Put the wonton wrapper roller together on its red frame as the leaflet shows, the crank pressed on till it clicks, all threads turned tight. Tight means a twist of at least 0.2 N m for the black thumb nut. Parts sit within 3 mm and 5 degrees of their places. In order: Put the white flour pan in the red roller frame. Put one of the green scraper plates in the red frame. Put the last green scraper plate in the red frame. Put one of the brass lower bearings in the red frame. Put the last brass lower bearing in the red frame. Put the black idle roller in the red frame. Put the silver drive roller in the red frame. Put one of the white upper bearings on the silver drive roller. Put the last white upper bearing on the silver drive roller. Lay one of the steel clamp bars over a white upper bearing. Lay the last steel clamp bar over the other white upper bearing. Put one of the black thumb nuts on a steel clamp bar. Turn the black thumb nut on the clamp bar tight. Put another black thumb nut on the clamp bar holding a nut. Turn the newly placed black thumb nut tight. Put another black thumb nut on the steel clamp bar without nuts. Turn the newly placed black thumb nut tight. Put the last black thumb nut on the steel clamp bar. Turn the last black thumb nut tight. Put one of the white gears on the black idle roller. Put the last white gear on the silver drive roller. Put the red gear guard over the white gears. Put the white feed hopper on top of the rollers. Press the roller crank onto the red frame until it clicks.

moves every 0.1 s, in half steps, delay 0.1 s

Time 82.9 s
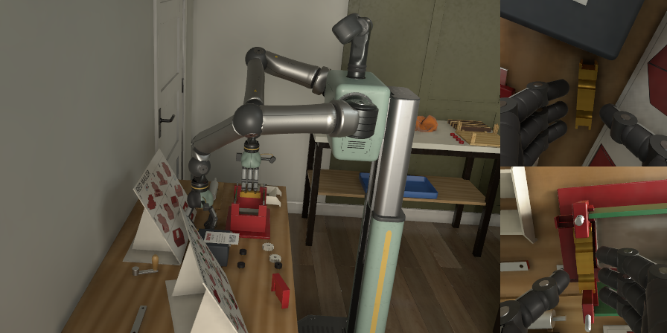C521 R513699714501600504497505400027t500477645i523521646m500522647r477521647e516584771 L470718656503600501403503474030t500525645i523478646m500477646r477477646e509604610

hold
hold
L502500501
L502506501
L502510501
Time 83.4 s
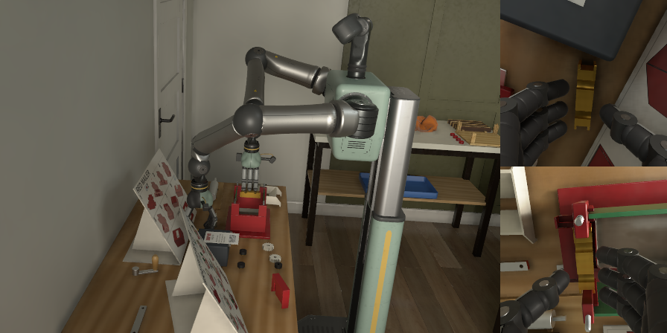C521 R513699714501600504497505400027t500477645i523521646m500522647r477521647e516584771 L469719656503600501403503474030t500525645i523478646m500477646r477477646e509605610

L502510501
L502508501
L502510501
L502510501
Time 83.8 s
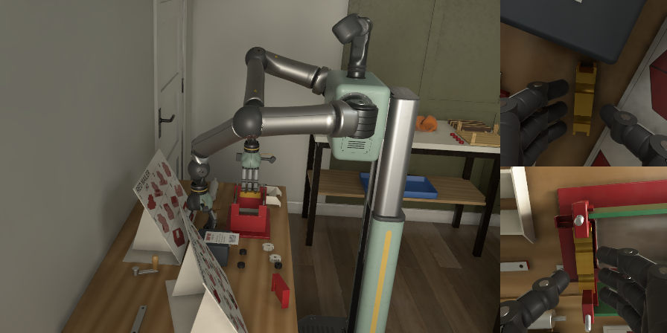C521 R513699714501600505497505400027t500477645i523521646m500522647r477521647e516584771 L469721656503600501403503475030t500525645i523478646m500477646r477477646e509607611

L502510501
L502508501
L502508499
L502508499
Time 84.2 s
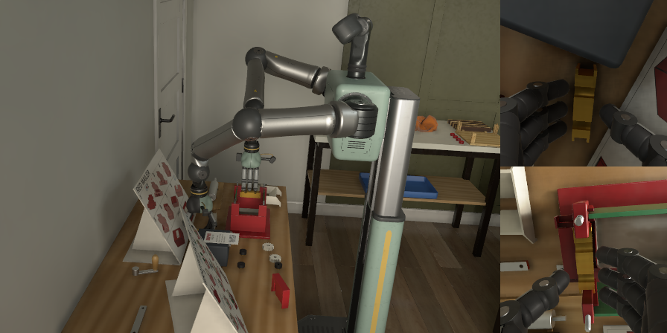C521 R513699714501600504497505400027t500477645i523521646m500522647r477521647e516584771 L469724656503600501403503474030t500525645i523478646m500477646r477477646e509608612

L502510501
L502508501
L502504499
hold
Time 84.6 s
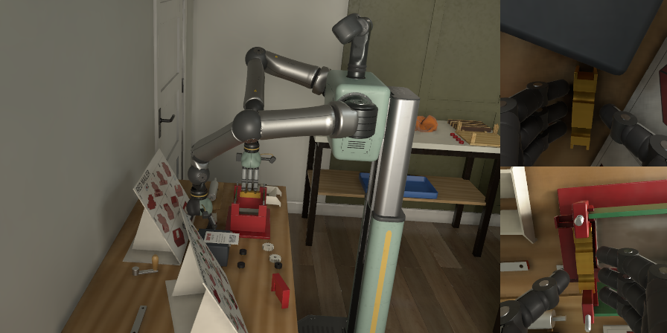C521 R513699714501600504497505400027t500477645i523521646m500522647r477521647e516584771 L469726656503600501403503474030t500525645i523478646m500477646r477477646e509610612

L502498501
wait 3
Lt500497500i500503500m500504500r500504500
Lt500493500i500507500m500507500r500507500
Lt500490500i500510500m500510500r500510500
Lt500498500i500501500m500501500r500501500
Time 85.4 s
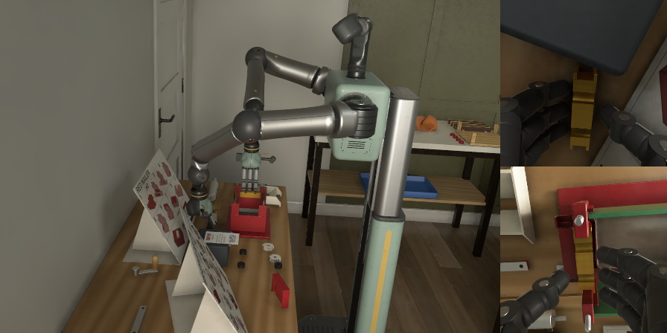C521 R513699714501600505497505400027t500477645i523521646m500522647r477521647e516584771 L469726656503600501403503474020t500520645i523483647m500483647r477483647e509610612

Lt500490496i500504498m500505498r500505498
Lt500478488i500510495m500511495r500511495
Lt500467480i500518492m500518492r500518492
Lm500518492r500518492
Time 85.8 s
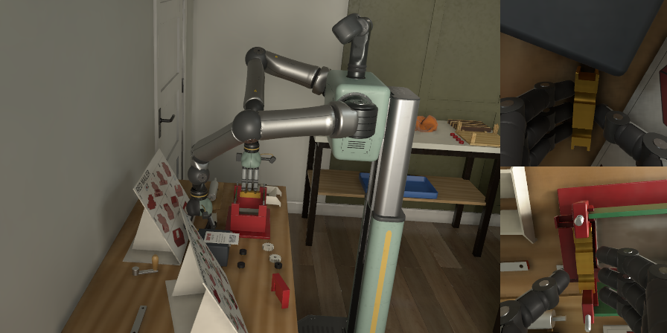C521 R513699714501600505497505400027t500477645i523521646m500522647r477521647e516584771 L469726656503600501403503474014t500516643i523484645m500484646r477484646e509610612

Lt500469482i500519492m500519492r500519492
Lt500470482
hold
hold
L504464501500492500500
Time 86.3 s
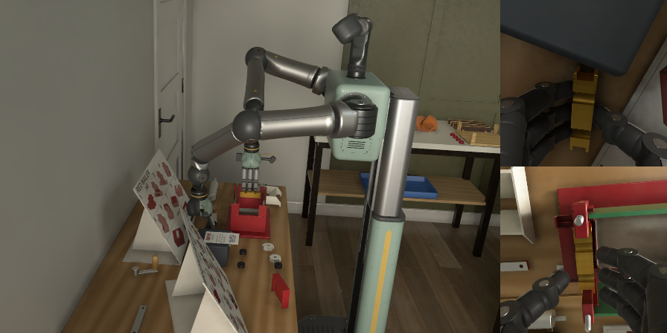C521 R513699714501600505497505400027t500477645i523521646m500522647r477521647e516584771 L469726656503600501403503474013t500515642i523485645m500485646r477485646e509610612

L510430503500482500500
L523406507500466500500
L536400513500450500500e511450464
L547400518500440500500e513454464
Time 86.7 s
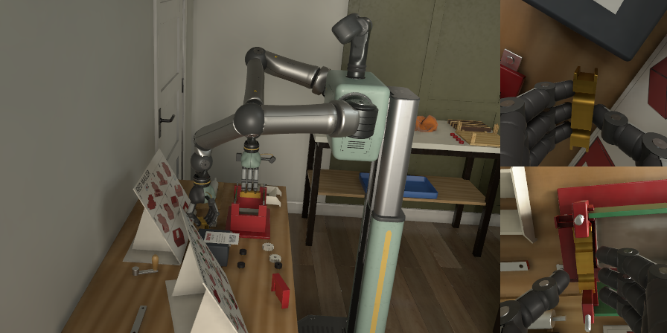C521 R513699714501600504497505400027t500477645i523521646m500522647r477521647e516584771 L473708657503600502413503452013t500515642i523485645m500485646r477485646e511600605

L556408521500438500500e514462469
L570420525500440500500e513470479
L581432531499440498500e510466486
L590454534501440498500e507470498
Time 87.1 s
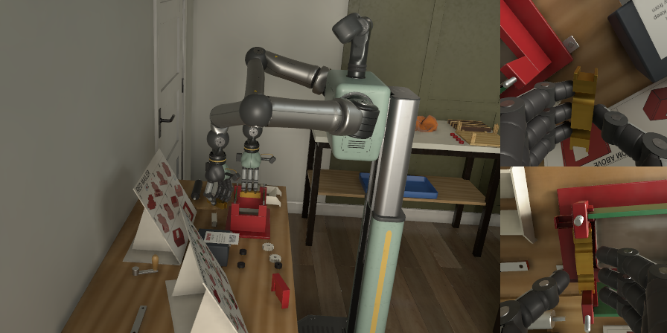C521 R513700714501600505497505400027t500477645i523521646m500522647r477521647e516584771 L487690663501600503444503418013t500515642i523485645m500485646r477485646e514592598

L597474538501440498500t500471483m500520492e501486502
L603490539501440498500e495500509
R502498501 L594502535501444498500e492488525
L566522524501456498500e491498524
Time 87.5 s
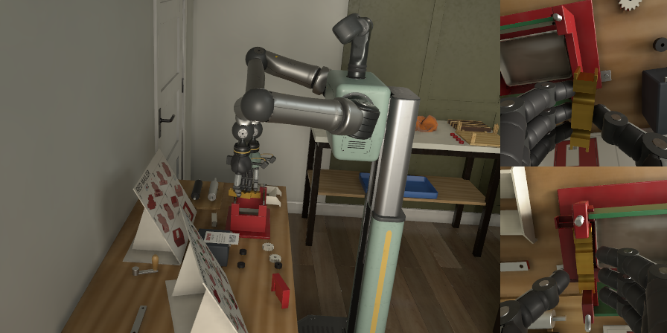C521 R513699714501600505497505400027t500477645i523521646m500522647r477521647e516584771 L510688671499600504488504401013t500515642i523485645m500485646r477485646e514589601

L532534512501472498500e491518516
L513526504501486498500
hold
hold
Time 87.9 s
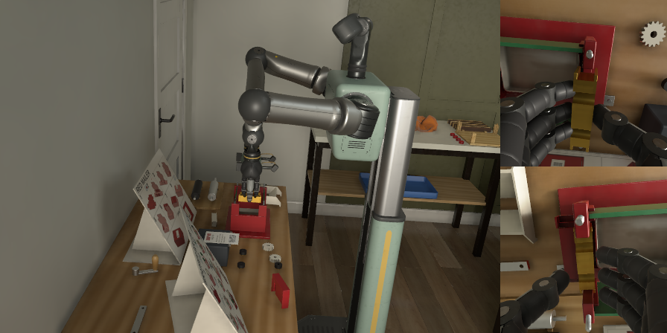C521 R513699714501600504497505400027t500477645i523521646m500522647r477521647e516584771 L512693672500600504497504400012t500515642i523485645m500485646r477485645e513592603

hold
L502504501506500500500
L501510498508500500500
L501510496508500500500
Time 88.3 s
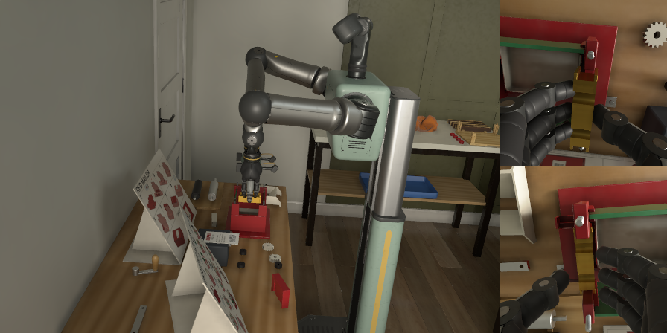C521 R513699715501600504497504400027t500477645i523521646m500522647r477521647e516584771 L512695672500600507497507400012t500515642i523485645m500485646r477485645e513593600

L502506501
L502506501502500501500
L502506501
hold
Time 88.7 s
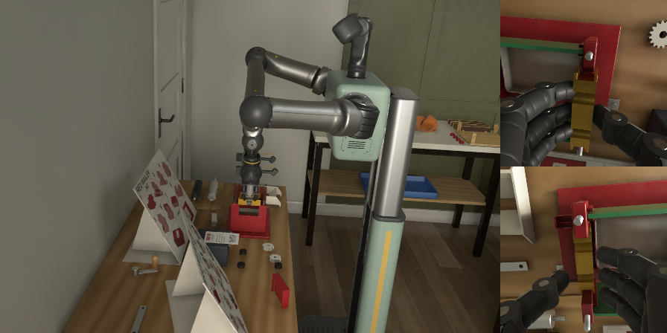C521 R513699714501600504497505400027t500477645i523521646m500522647r477521647e516584771 L512697672499600510497510401012t500515642i523485645m500485646r477485645e514595598

hold
hold
L504512501
L504528501t500471484i500519492m500520491r500520491
L502536501
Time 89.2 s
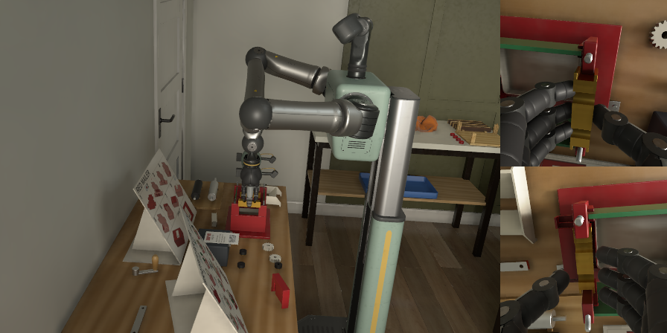C521 R513699714501600505497505400027t500477645i523521646m500522647r477521647e516584771 L512701672500600510497510401013t500515643i523485645m500485646r477485645e513597599

L502538501
L502528501
L504518501
L502508501
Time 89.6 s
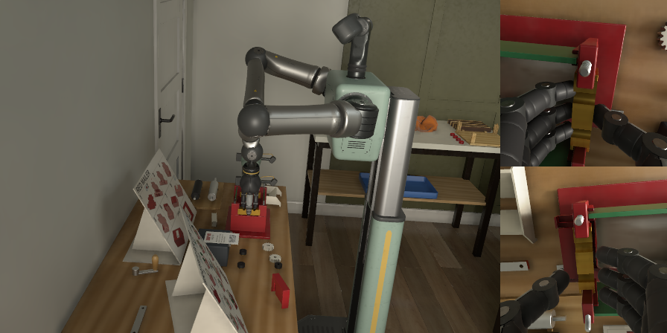C521 R513699714501600505497505400027t500477645i523521646m500522647r477521647e516584771 L512707672500600510497510401013t500515643i523485645m500485646r477485645e513602600

hold
hold
Lt500477489i500514494m500515493r500515494
Lt500492497i500505498m500505498r500505498
Lt500501500i500499500m500499500r500499500
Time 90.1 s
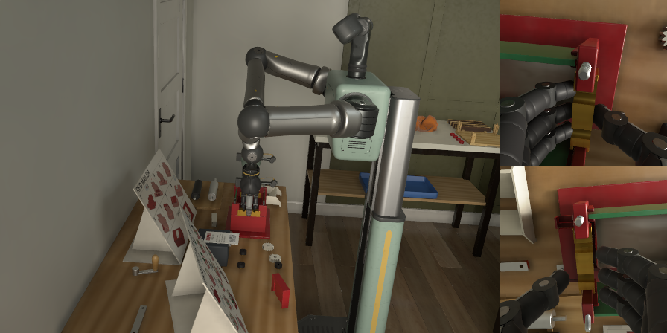C521 R513699714501600505497505400027t500477645i523521646m500522647r477521647e516584771 L512707672500600510497510401013t500516643i523485645m500485646r477485645e513603600

hold
Li500499500m500499500r500499500
Lt500500499
Lt500501500i500498500m500498500r500498500
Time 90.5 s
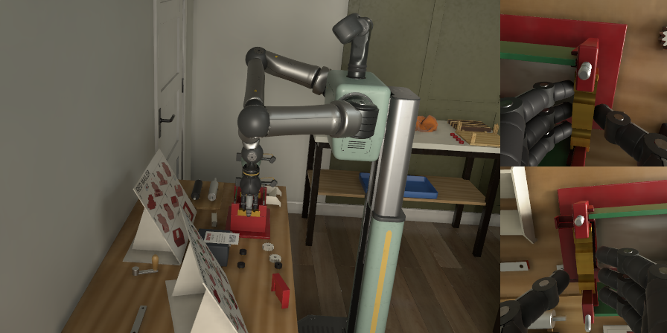C521 R513699714501600505497505400027t500477645i523521646m500522647r477521647e516584771 L512707672499600510497510401019t500518643i523482646m500482646r477482646e513603600

Lt500502500
Lm500499500
L504486501
L504474501m500499500r500499500e501478496
L502464501t500502501i500498500m500498500r500498500
L502464501t500503501
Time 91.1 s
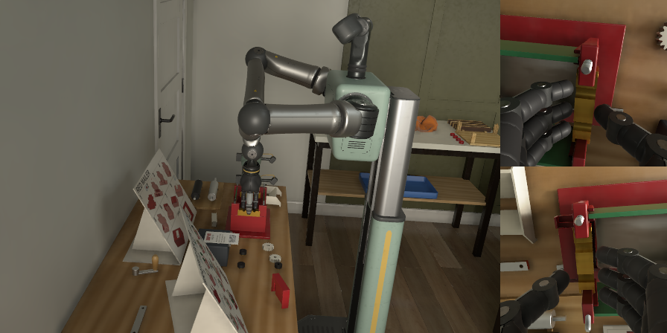C521 R513699714501600504497505400027t500477645i523521646m500522647r477521647e516584771 L512702672499600510497510401022t500520643i523480646m500480646r477480646e513599600

L502476501i500498501m500498501r500498501
Lt500502501
Lt500502501
hold
Rt500499500i500501501r500501500
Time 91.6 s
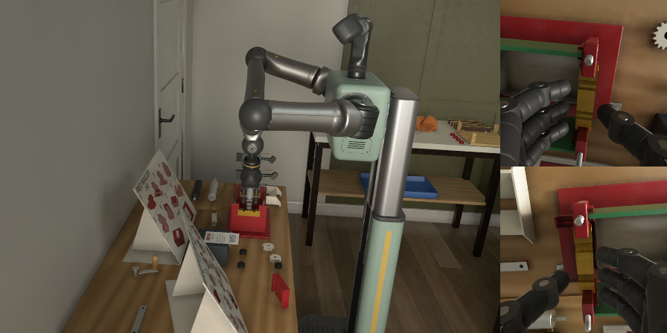C521 R513699714501600505497505400027t500477645i523521646m500522647r477521647e516584771 L512700672499600510497510401027t500523645i523479647m500479647r477478647e513597599

Rt500492503i500513504m500507502r500511503
Rt500475505i500535504m500524504r500537503
Rt500462503i500561494m500541502r500564493
Rt500458499i500565481m500544498r500566481
Rt500469496i500547479m500531495
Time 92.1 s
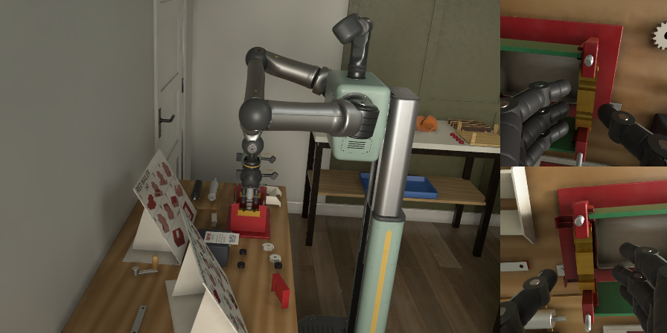C521 R513699714501600505497505400082t500451650i523567649m500551651r477569648e516584771 L512700672499600510497510401027t500523645i523479647m500479647r477478647e513597599

Rt500479495m500515496
Ri500510493r500509493
Rt500494498r500505496
Rt500492496i500502498m500507497r500504497
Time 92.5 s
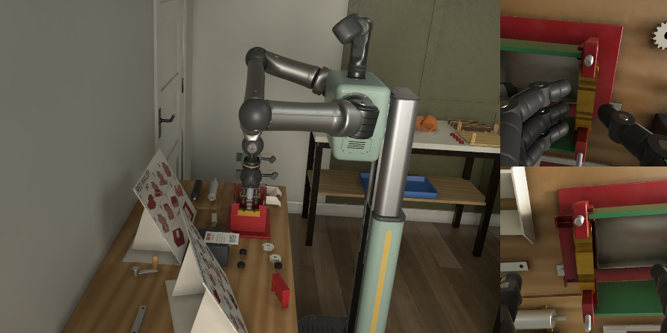C521 R513699714501600504497505400126t500426646i523602630m500573647r477601630e516584771 L512700672499600510497510401027t500523645i523479647m500479647r477478647e513597599

Rt500485492m500518491
Rt500486492m500517491
Ri500503497
hold
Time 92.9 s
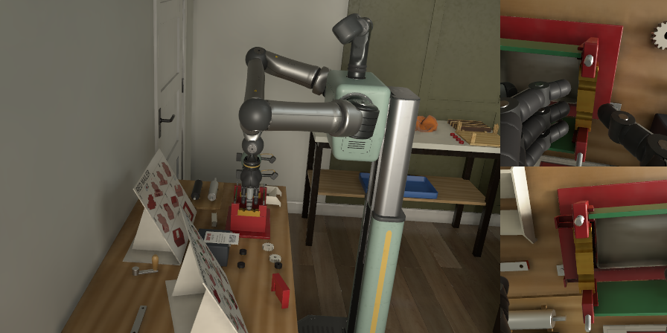C521 R513699714501600505497505400126t500414639i523600631m500589639r477602629e516584771 L512700672499600510497510401027t500523645i523479647m500479647r477478647e513597599

hold
Rt500499499
hold
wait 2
R488476511499500502500 L501472496
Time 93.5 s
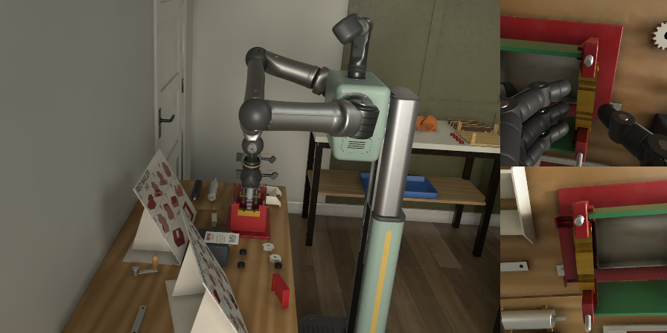C521 R513699714501600505497505400126t500411637i523600631m500591637r477602629e516584771 L512700672499600510497510401027t500523645i523479647m500479647r477478647e513597599

R470456524499500504500 L499442489498500499500
R452452536498500506500e523462536 L496428472
R440460547498498506500 L494428452496500501500
R428472551500498506500 L488432436496500501500
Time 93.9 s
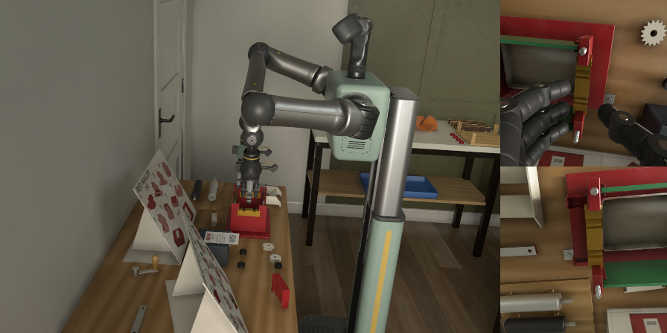C521 R503690722497600503497503400126t500411637i523600631m500591637r477602629e521577779 L511686666499600508497508400027t500523645i523479647m500479647r477478647e518588592

R425488555500500506500 L487442425496500499500e545462441
R423498554498500506500 L486450421496500499500e550454444
R422500556498498508500 L486450421496502499500e555452450
R424500557500498508500e506526529 L486448423496500499500e554466452
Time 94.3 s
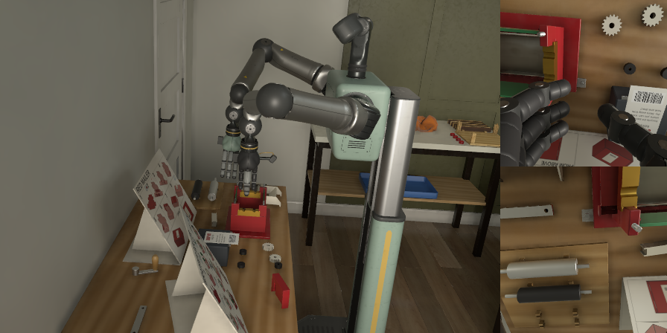C521 R487689732494600502498502400126t500411637i523600631m500591637r477602629e524577786 L508675651499600506497506400027t500523645i523479647m500479647r477478647e529579579

R424500557500500508500 L486446421494500500500e553468457
R427510555498500506500 L486448421e552466466
R430524552498500506500e494544513 L484448422496500499500e552472468
R436546545500500508500e491560510 L486450423496500499500e549470475
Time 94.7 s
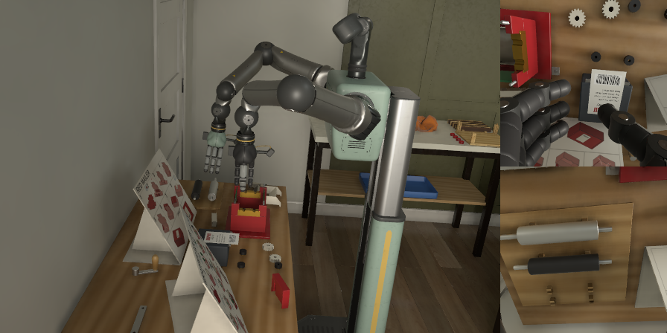C521 R470691745489599501498501400126t500411637i523600631m500591637r477602629e524584791 L505664633500600503496503400027t500523645i523479647m500479647r477478647e542572569

R446564540500498508500 L488454429496500501500e543474482
R459574533498498508500 L490460443496500501500
R470576524498500506500e490570499 L494472458
R483566514500500506500 L498486480
